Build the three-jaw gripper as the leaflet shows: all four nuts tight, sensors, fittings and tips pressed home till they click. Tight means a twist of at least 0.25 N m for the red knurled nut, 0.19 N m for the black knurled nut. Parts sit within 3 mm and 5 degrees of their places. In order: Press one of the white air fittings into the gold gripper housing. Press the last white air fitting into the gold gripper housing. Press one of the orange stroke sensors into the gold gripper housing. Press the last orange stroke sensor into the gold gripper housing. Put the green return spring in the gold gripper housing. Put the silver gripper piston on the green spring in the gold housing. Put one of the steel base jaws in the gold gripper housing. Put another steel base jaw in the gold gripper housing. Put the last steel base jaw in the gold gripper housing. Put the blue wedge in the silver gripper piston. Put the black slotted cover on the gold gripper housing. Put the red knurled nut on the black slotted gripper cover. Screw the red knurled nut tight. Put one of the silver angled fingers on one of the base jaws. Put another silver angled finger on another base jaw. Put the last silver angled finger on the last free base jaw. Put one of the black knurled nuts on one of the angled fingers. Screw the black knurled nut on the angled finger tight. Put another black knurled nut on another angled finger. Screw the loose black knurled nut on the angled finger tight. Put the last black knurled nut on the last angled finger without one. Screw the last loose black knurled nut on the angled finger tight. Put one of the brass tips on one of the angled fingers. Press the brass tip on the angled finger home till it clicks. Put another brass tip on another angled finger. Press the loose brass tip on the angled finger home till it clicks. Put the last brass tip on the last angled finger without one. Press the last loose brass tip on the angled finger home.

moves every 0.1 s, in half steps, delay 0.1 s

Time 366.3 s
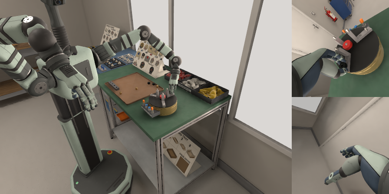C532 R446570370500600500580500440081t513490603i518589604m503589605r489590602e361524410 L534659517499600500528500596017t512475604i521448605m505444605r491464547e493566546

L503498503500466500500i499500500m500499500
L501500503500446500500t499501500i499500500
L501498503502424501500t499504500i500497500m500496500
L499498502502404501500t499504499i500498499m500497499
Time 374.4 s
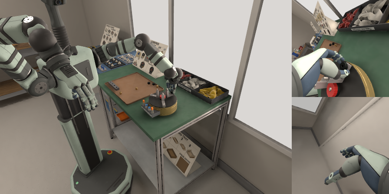C532 R446570369500600500580500440081t513490603i518589604m503589605r489590602e361524411 L535658517501600500529500404029t512482605i520440606m505440605r491466555e491568504

L497498501
hold
hold
L498500499499504502500t500495500i500505500m500503501
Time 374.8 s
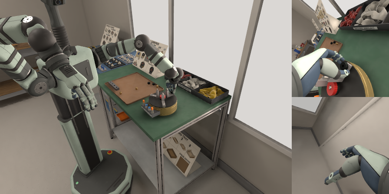C532 R446570369500600500580500440081t513490603i518589604m503589605r489590602e361524410 L534658517501600500532500405029t512482605i520440606m505440605r491466555e491569504

L498500499499510502500t500493500i500507500m500504501
L497498501500518500500i500507499m500505500
L497498501500526500500t500495500i500505500m500506500
L497498503500542500500t501492497i499505498m500504498r500500499
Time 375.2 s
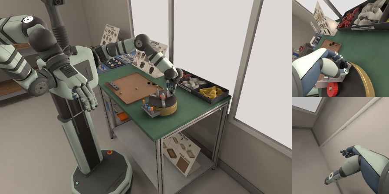C532 R446570369500600500580500440081t513490603i518589604m503589605r489590602e361524410 L535658517500600500525500403020t512477605i520445606m505444606r491466555e490568504

L497498501500560500500t502483494i499507498m500507497r500500497
L497498501500584500500t501480493i499508497m499507496
L499498504500602500500i499508497
L499498504499608497500t501478492i498510497m499509496r500500498
